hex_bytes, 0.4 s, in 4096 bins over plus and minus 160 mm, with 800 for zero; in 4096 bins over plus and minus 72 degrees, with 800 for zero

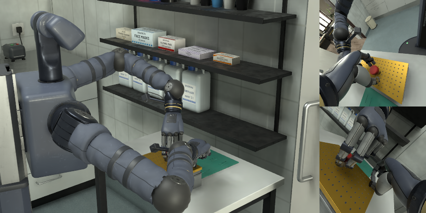R 117 710 1451, 21 87 45, 36 -50 79, 0, tips 17 40 105, 20 52 107, 7 44 68, -10 41 61, -21 40 55. L 16 682 1481, 0 100 1, 11 -1 99, 43, tips 15 -17 125, 24 -75 125, 6 -76 125, -10 -40 66, -22 -40 59. Camera 1589, -1 33 94, 100 2 0

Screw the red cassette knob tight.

801801800800800800FFF8008008008008008008008008008008008008008008008027FC7F98018044638CB80080080080080080080080080080080080080B80D809
